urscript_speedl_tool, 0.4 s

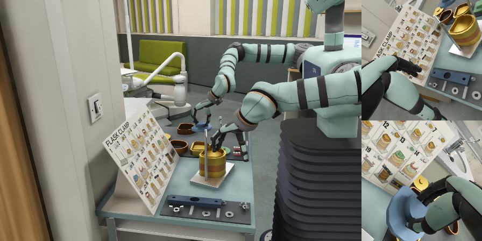R 74 445 1150, 0 100 1, -90 0 43, 33, tips 13 17 105, 18 62 105, 4 63 105. L 127 377 729, 0 100 0, 71 0 -70, 81, tips 13 10 103, 18 -89 104, 3 -90 105. Base. Camera 1396, -1 35 94, 100 4 0

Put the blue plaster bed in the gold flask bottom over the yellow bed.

speedl(in_tool([0.166, -0.121, 0.038, 0.00, -0.01, 0.11]), a=5) # right
rq_move(198) # right
set_thumb([0.000, 0.000, 0.000]) # right
set_index([0.000, 0.000, 0.000]) # right
set_middle([0.000, 0.000, 0.000]) # right
speedl(in_tool([-0.001, 0.001, 0.000, 0.00, 0.00, 0.00]), a=5) # left
rq_move(0) # left
set_thumb([0.000, 0.000, 0.000]) # left
set_index([0.000, 0.000, 0.000]) # left
set_middle([0.000, 0.000, 0.000]) # left
set_base([0.000, 0.000, 0.000])
